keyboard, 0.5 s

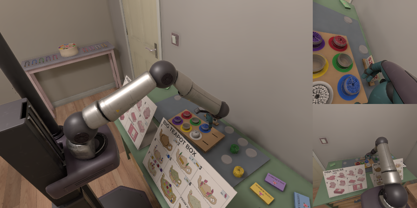R 266 726 697, 0 100 0, 16 0 99, 54, tips 15 13 124, 23 81 126, 7 81 125, -10 42 64, -22 39 59. Base. Camera 816, -4 62 78, 100 7 0

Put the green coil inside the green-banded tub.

> d74 f2 s93 e7 ring 0 -1 0
